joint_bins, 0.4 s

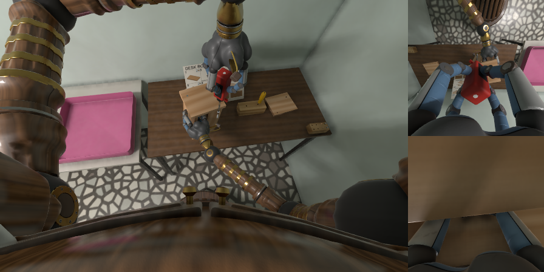R joints -84 -15 36 92 -101 -22 -16, 625 94 270, 89 45 -3, -38 69 -62, 16, tips 0 -17 175, 13 -6 174, -6 19 177, -17 8 176. L joints 21 92 -80 119 97 -97 62, 497 -53 635, -1 -2 -100, -80 60 -1, 35, tips 0 27 177, 27 0 177, 0 -27 177, -28 0 178. Torso joints 617. Base. Camera 99 1 1079, 42 1 -91, 2 -100 0

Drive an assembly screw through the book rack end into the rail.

118 130 134 115 96 119 142 1 128 128 128 128 128 128 130 127 126 128 128 127 128 128 128 128 128 128 128 26 128 128 128 128 128 128 128 128 128 128 128 128 128 128 128 128
